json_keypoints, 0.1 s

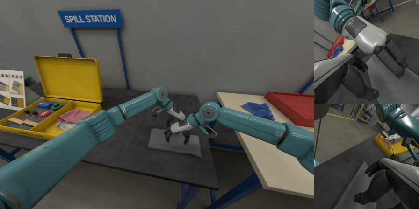R 484 -28 73, -1 0 -100, 1 100 0, 68, tips 15 5 124, 21 88 125, 4 88 125. L 567 -22 74, 0 0 -100, 1 100 0, 68, tips 15 -5 124, 21 -88 126, 4 -88 125. Base. Camera 164 15 530, 79 14 -60, 17 -99 0
{"right": {"points": [485.4, -28.2, 193.1, 483.8, -72.0, 73.1, 484.7, 15.7, 73.1], "thumb": [15.0, 5.5, 124.4], "index": [21.4, 88.1, 125.4], "middle": [3.9, 88.4, 125.1]}, "left": {"points": [566.6, -22.3, 194.0, 567.5, 22.0, 74.1, 566.6, -65.8, 73.8], "thumb": [14.9, -5.3, 124.2], "index": [21.2, -88.1, 125.5], "middle": [4.2, -88.2, 125.4]}, "base": [0.0, 0.0, 0.000]}

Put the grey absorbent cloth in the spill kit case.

{"right": {"points": [484.6, -25.8, 178.0, 483.2, -69.5, 57.9, 484.1, 18.4, 58.0], "thumb": [15.0, 5.2, 124.4], "index": [21.4, 88.3, 125.4], "middle": [3.9, 88.9, 125.1]}, "left": {"points": [566.1, -24.9, 179.7, 567.0, 19.3, 59.9, 566.3, -68.6, 59.6], "thumb": [15.0, -5.0, 124.1], "index": [21.1, -88.3, 125.5], "middle": [4.2, -88.4, 125.4]}, "base": [0.0, 0.1, 0.000]}
